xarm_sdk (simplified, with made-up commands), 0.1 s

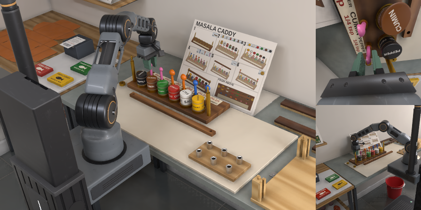R 562 275 109, 1 0 -100, -100 1 -1, 21. Base. Camera -656 -1101 1096, 56 62 -55, 70 -71 -9
arm.set_servo_cartesian([562.3, 274.7, 108.6, -179.5, 0.1, -90.3])
arm.set_gripper_position(191)
base.move(0.0, 0.0, 0.0)

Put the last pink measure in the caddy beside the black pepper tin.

arm.set_servo_cartesian([562.4, 274.7, 108.7, -179.6, 0.2, -90.3])
arm.set_gripper_position(269)
